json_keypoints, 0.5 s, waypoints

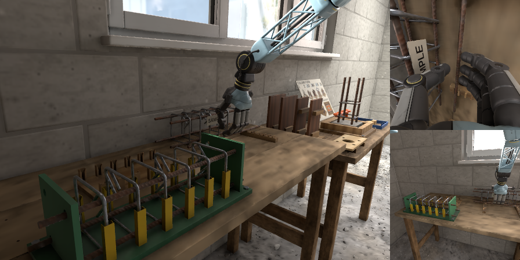R 664 -591 52, 34 -4 -94, -93 12 -34, 20, tips 0 -23 176, 30 21 178, 0 21 178, -30 20 178. Camera 132 344 318, 58 -78 -25, -80 -60 2
{"arm": {"points": [622.9, -585.8, 164.7, 682.3, -593.6, 58.9, 644.9, -588.7, 45.1], "thumb": [0.0, -22.6, 175.7], "index": [30.3, 20.6, 178.3], "middle": [0.0, 20.8, 178.1], "ring": [-30.3, 20.5, 178.0]}}

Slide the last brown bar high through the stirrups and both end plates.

{"arm": {"points": [621.2, -596.6, 154.7, 680.7, -604.8, 48.9, 643.3, -599.9, 35.1], "thumb": [0.0, -22.7, 175.6], "index": [30.3, 20.7, 178.2], "middle": [0.0, 20.9, 178.0], "ring": [-30.3, 20.6, 177.9]}}
